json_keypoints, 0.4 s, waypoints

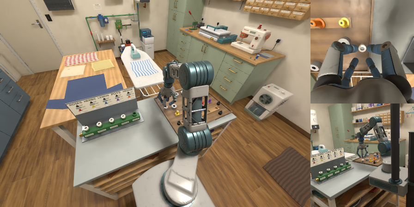R 543 -184 87, 0 0 -100, 70 71 0, 39, tips 0 -29 157, 30 0 158, 0 29 157, -30 0 157. Base. Head -23 46. Camera 14 132 703, 64 -27 -72, -39 -92 0
{"arm": {"points": [543.1, -183.6, 207.3, 522.4, -204.9, 87.3, 563.9, -162.7, 87.2], "thumb": [0.0, -29.2, 157.0], "index": [29.7, 0.0, 157.5], "middle": [0.0, 29.1, 157.0], "ring": [-30.0, 0.0, 157.2]}, "base": [0.0, 0.0, 0.000], "head": [-0.400, 0.799]}

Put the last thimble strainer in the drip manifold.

{"arm": {"points": [544.1, -183.4, 164.2, 525.3, -203.0, 44.2, 563.6, -164.0, 44.2], "thumb": [0.0, -27.8, 156.5], "index": [26.2, 0.0, 156.5], "middle": [0.0, 27.3, 156.0], "ring": [-26.5, 0.0, 156.2]}}
